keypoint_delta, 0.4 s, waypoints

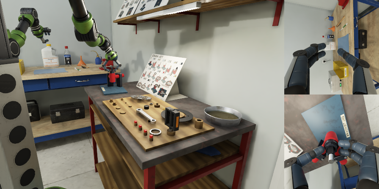R -225 230 1303, -1 100 0, -100 -1 -4, 31, tips 0 -25 129, 12 23 130, -12 23 130. L -725 -19 1403, -4 30 95, 1 95 -30, 30, tips 0 24 145, 12 -23 146, -12 -23 146. Base. Camera 1223, 0 30 95, 100 -1 0

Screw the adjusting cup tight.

R500499499476500547526501454t500500500i500500500m500500500 L500500500500504499500496501t500500500i500500500m500500500 B500500500
